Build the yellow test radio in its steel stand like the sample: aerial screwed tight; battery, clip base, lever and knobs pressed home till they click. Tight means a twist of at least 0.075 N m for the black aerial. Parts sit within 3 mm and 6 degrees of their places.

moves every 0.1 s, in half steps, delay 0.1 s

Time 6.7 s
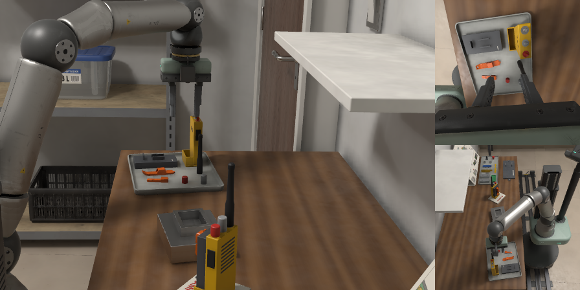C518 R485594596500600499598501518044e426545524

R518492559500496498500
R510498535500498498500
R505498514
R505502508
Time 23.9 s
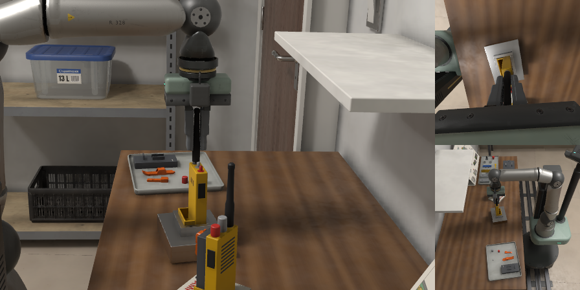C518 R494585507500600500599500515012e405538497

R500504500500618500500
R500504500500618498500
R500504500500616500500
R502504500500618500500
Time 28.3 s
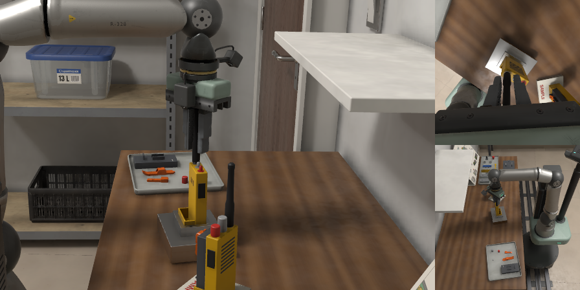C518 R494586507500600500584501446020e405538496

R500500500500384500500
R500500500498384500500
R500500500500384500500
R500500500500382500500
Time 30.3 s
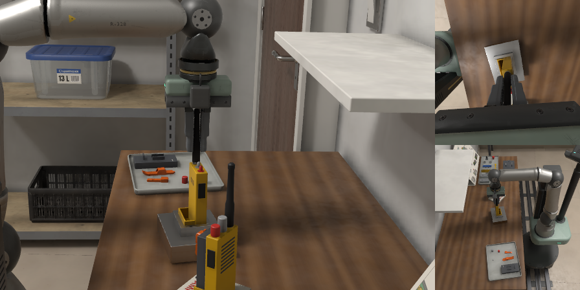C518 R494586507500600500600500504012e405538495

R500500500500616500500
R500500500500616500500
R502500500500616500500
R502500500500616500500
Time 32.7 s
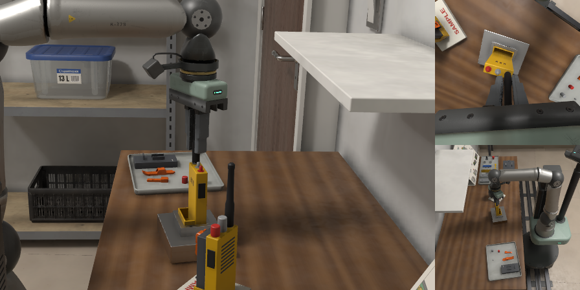C518 R494586507500600500439500579015e405538496

hold
R500500500500486500500
R500500500500460500500
R500500500500430500500
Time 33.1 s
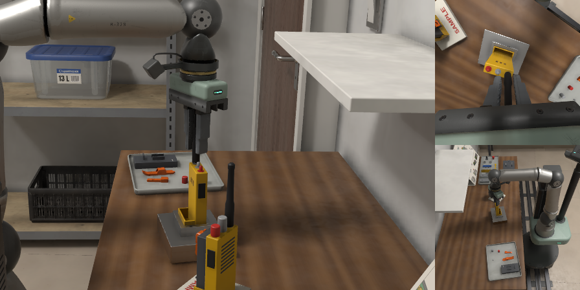C518 R494586507500600500436500577020e405538496

R500500500500404500500
R500500500500388500500
R500500500500384500500
R500500500500384500500
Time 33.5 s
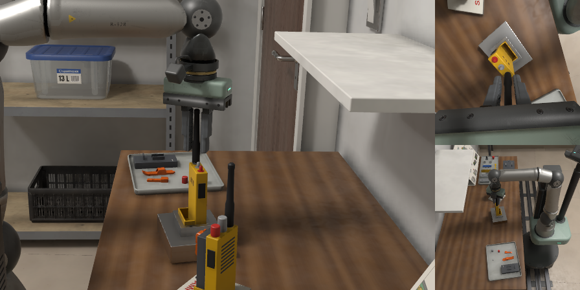C518 R494586507500600500402500520020e405538496

R500500500500384500500
R500500500500384500500
R500500500500382500500
R500500500500382500500
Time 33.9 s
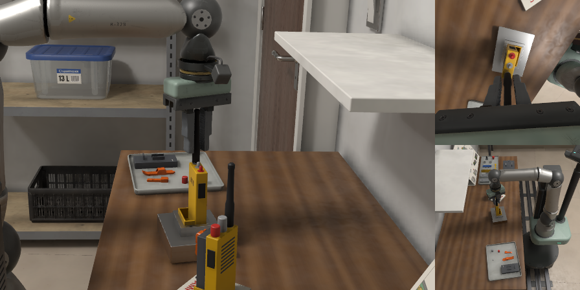C518 R494586507500600500416500446020e405538495

R500500500500384500500
R500500500500384500500
R500500500500384500500
R500500500500384500500
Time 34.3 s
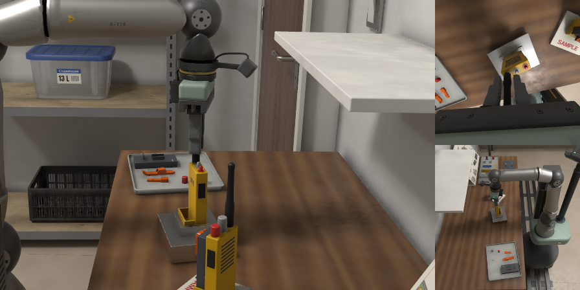C518 R494586507500600500500500400020e405538495

R500500500500384500500
R500500500500384500500
R500500500500382500500
R500500500500384500500
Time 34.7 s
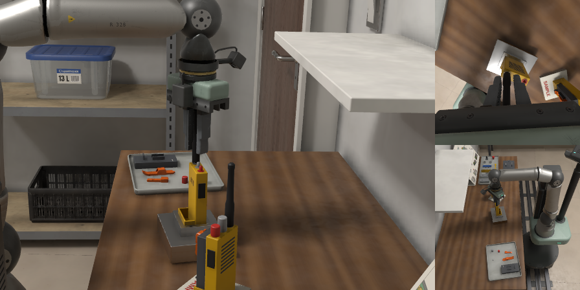C518 R494586507500600500577500437020e405538495

R500500500500384500500
R500500500500384500500
R500500500500382500500
R500500500500382500500
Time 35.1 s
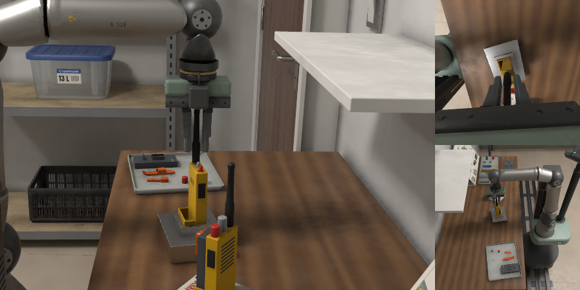C518 R494586507500600500598500520020e405538495

R500500500500384500500
R500500498500396500500
R500500500500416498500
R500500500500446498480
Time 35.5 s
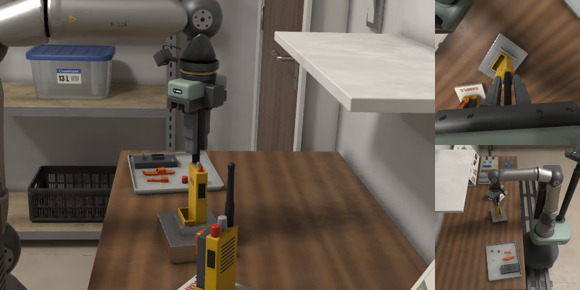C518 R494586507499600500549500587020e405538494

R500500500500476500500
hold
hold
R500500500500516500500
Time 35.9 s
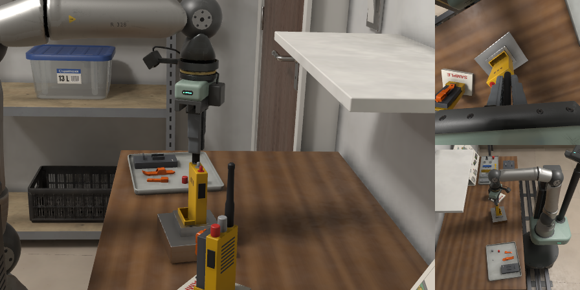C518 R494586507500600500526500596012e405538494

R500500500500542500500
R500500500500570500500
R500500500500596500500
R500500500500610500500
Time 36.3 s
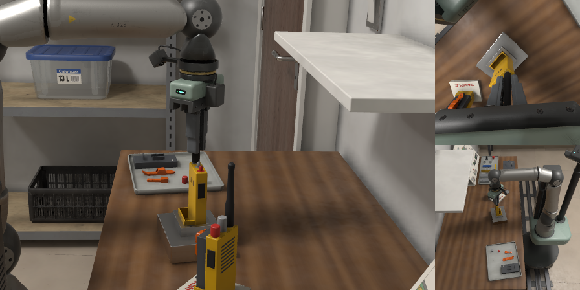C518 R494586507500600500554500584012e405538494

R500500500500616500500
R500500500500616500500
R500500500500616500500
R500500500500618500500
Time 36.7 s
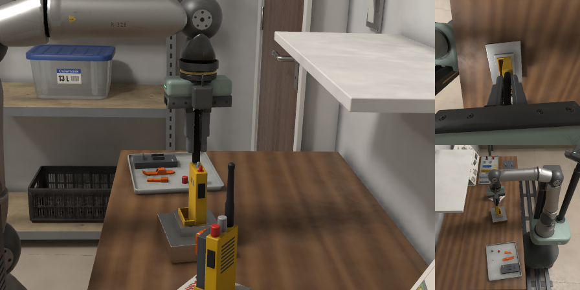C518 R494586507500600500599500514012e405538494

R500500500500618500500
R500500500500616498500
R500500500500616498500
R502500500500616500500
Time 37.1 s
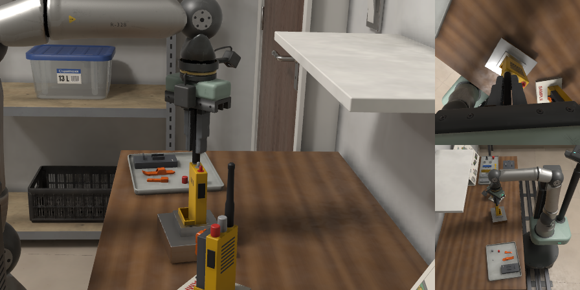C518 R494586507500600500580500441012e405538494

R502500500500616500500
R500500500500616500500
R500500500500616498500
R502500498500618500500
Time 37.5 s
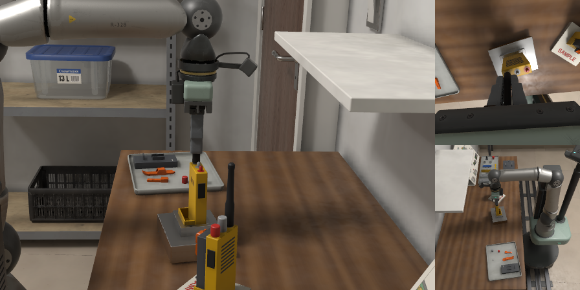C518 R494586508500600500494500400012e405538495

R502500498500618500500
R500500500498616500500
R500500500498616498500
R500500498498616498500
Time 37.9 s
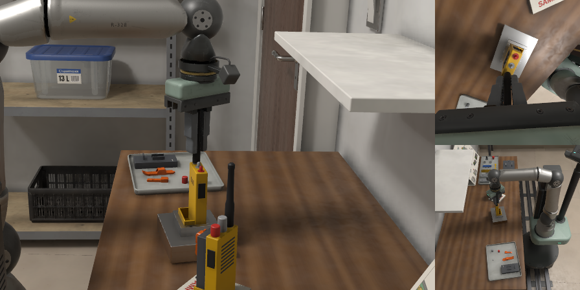C518 R494586508500600500419500442012e405538495

R500500498500616500500
R500500498500616500500
R500502500498616500500
R500502500498606500500
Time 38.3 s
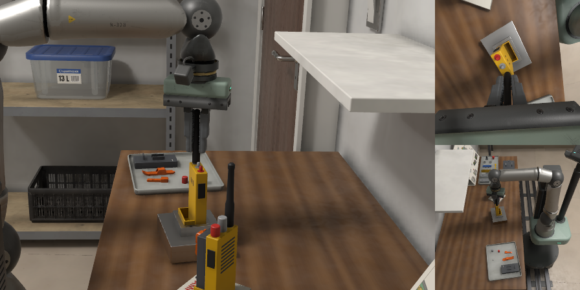C518 R494586507500600501403500525012e405538495

R500500498500584500500
R500500498500554500500
R500500500498524500500
hold
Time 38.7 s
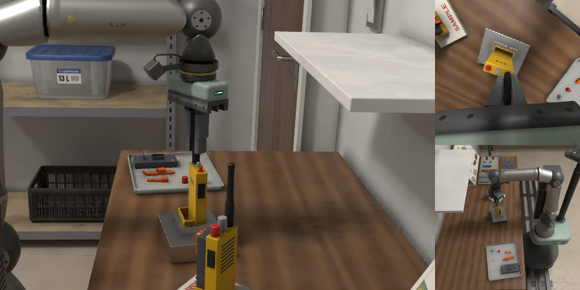C518 R494586507500600501437500578012e405538495

hold
R500500498500498500510
R500500498500500500508
hold
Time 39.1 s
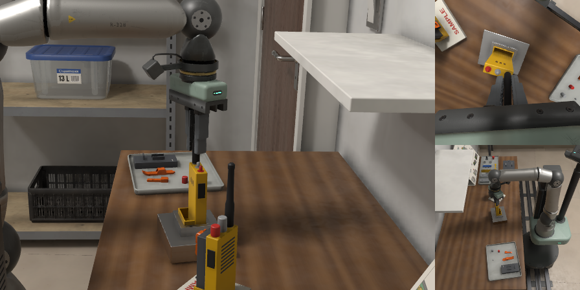C518 R494586507500600500439500579022e405538495

hold
R500500502500494500500
R500500502500472500500
R500500500500446500500
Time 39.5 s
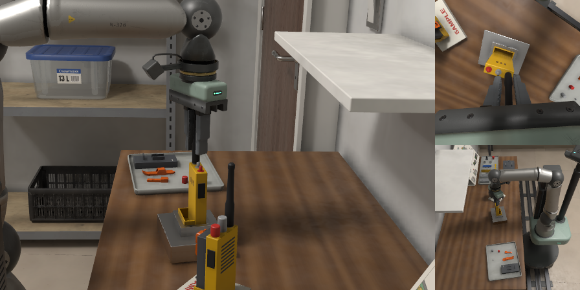C518 R494586507500600500438500579020e405538495

R500500500500416500500
R500500500500394500500
R500500500500386500500
R500500500500384500500
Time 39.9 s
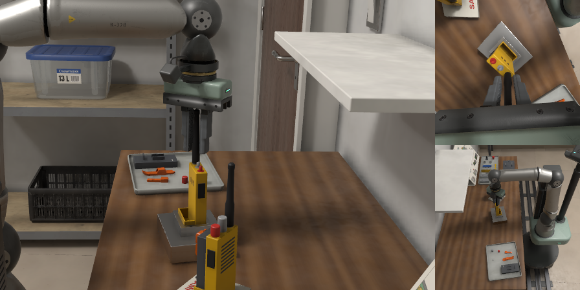C518 R494587507500600500405500530020e405538495

R500500500500382500500
R500500498500382500500
R500500500500384500500
R500500500500384500500
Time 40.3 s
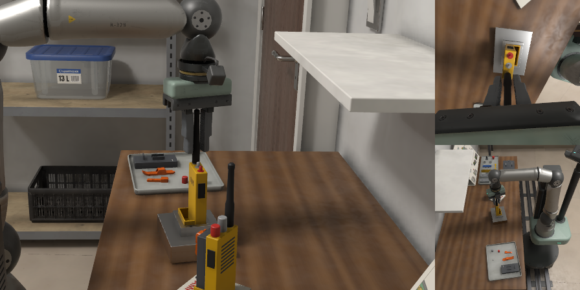C518 R494586507500600500416500445020e405538495

R500500500500384500500
R500500500500384500500
R500500500500384500500
R500500500500382500500
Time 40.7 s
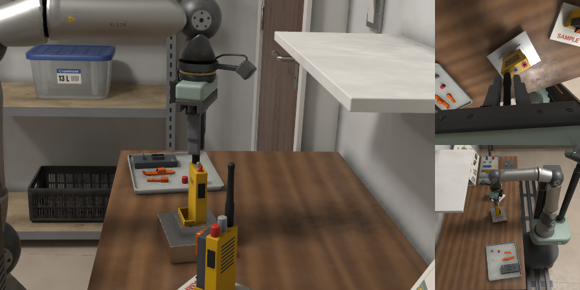C518 R494586507500600500489500401020e405538494

R500500500500384500500e500500506
R500500500500384500500
R500500500500384500500
R500500500500384500500
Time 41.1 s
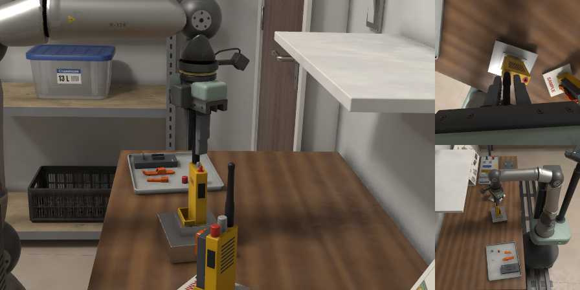C518 R494587507500600500570500429020e405538495

R500500500500384500500
R500500500500382500500
R500500500500384500500
R500500500500384500500
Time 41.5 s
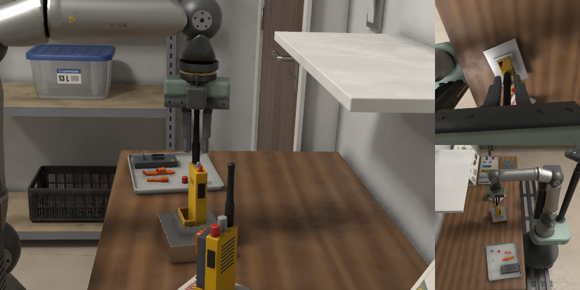C518 R494587507499600500600501509020e405538495

R500500500500382498500
R500500500500388498500
R500500500500406500500
R502500500500430500480
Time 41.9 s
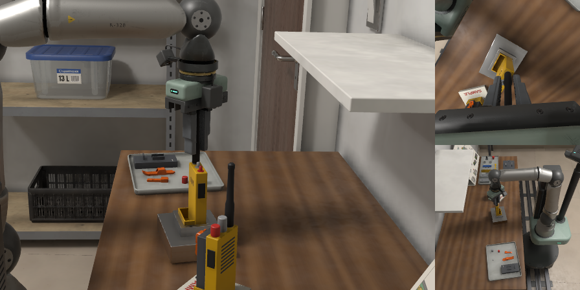C518 R494586507500600500557500582020e405538494

R500500500500462500500
R500500500500488500500
R500500500500498500500
R500500500500504500500
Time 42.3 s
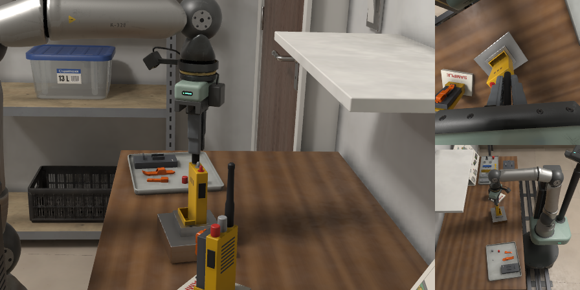C518 R494586507500600500527500596012e405538494

R500500500500528500500
R500500500500556500500
R500500500500584500500
R500500500500604500500
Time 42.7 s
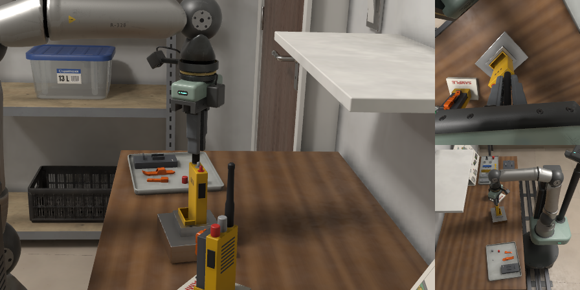C518 R494587507500600500547500588012e405538494

R500500500500614500500
R500500500500618500500
R500500500500616500500
R500500500500616500500
